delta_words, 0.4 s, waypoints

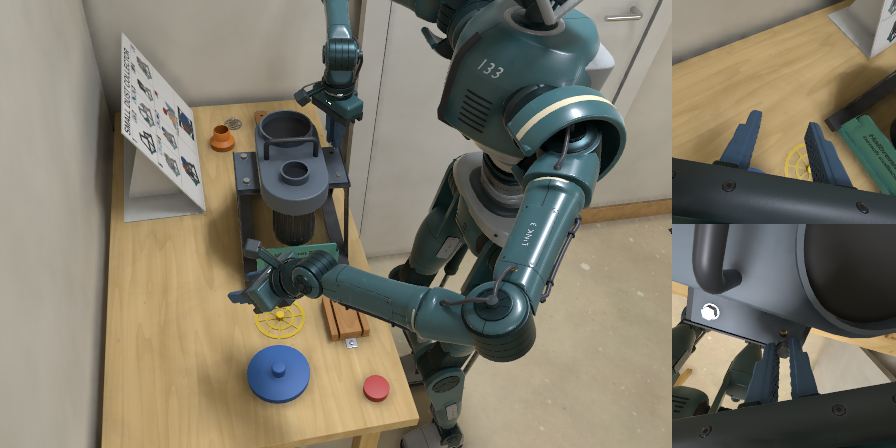R 52 842 1079, 1 100 0, -67 0 74, 12. L -109 899 700, -61 69 39, 53 0 85, 45. Base. Camera 1084, 5 72 70, 100 -6 0

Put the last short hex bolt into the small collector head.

R left 2 down 2 tipaway 0 close 12 L up 1 B500500500
